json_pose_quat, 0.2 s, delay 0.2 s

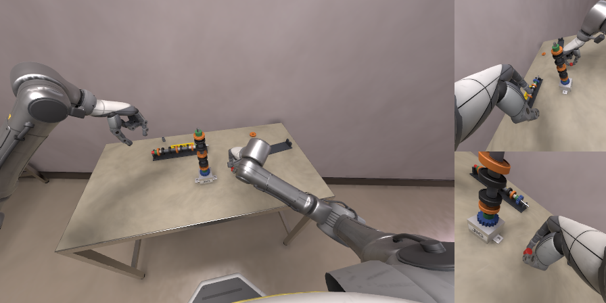R 575 -126 826, -1 9 -100, 99 14 0, 3, tips 16 36 133, 17 64 135, 7 47 73, -11 44 64. L 586 203 1056, -6 -7 -100, -72 70 -1, 24, tips 14 -23 134, 17 -79 135, 7 -47 80, -11 -43 71. Base. Camera 134 -14 1403, 68 -13 -72, -19 -98 0
{"right": {"position": [0.575, -0.126, 0.826], "rotation": [0.034, -0.656, -0.754, -0.031], "gripper": 0.003, "thumb": [0.016, 0.036, 0.133], "index": [0.017, 0.064, 0.135], "middle": [0.007, 0.047, 0.073], "ring": [-0.011, 0.044, 0.064]}, "left": {"position": [0.586, 0.203, 1.056], "rotation": [0.043, 0.390, -0.920, 0.021], "gripper": 0.024, "thumb": [0.014, -0.023, 0.134], "index": [0.017, -0.079, 0.135], "middle": [0.007, -0.047, 0.080], "ring": [-0.011, -0.043, 0.071]}, "base": [0.000, 0.000, 0.000]}

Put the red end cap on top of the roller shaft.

{"right": {"position": [0.590, -0.092, 0.914], "rotation": [0.038, -0.565, -0.824, -0.025], "gripper": 0.000, "thumb": [0.017, 0.051, 0.129], "index": [0.020, 0.049, 0.129], "middle": [0.007, 0.048, 0.068], "ring": [-0.011, 0.045, 0.061]}, "left": {"position": [0.586, 0.202, 1.056], "rotation": [0.041, 0.390, -0.920, 0.018], "thumb": [0.015, -0.023, 0.134], "index": [0.016, -0.078, 0.135], "middle": [0.006, -0.047, 0.080], "ring": [-0.011, -0.044, 0.070]}}
